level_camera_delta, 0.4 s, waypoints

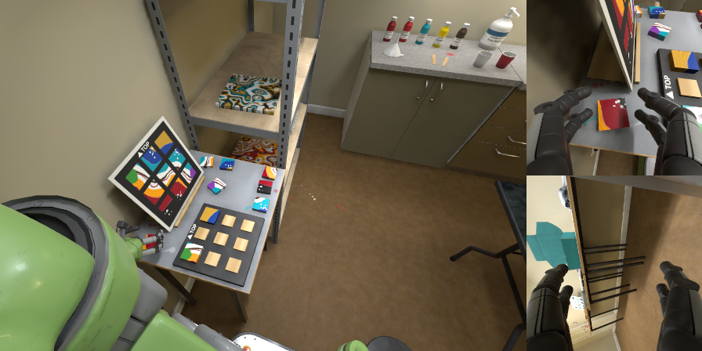R 230 918 -209, -7 36 -93, 3 93 36, 126, tips 18 -74 147, 18 74 147, -18 74 147, -18 -74 147. L -379 746 347, 12 69 71, 99 0 -16, 65, tips 18 41 147, 18 -40 147, -18 -41 146, -18 40 146. Base. Head 20 51. Camera 1658, 0 78 63, 100 0 0

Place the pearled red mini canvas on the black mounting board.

R500500500500500500500 L499535501500500501501t500500500i500500500m500500500r500500500 B500500500 E499500
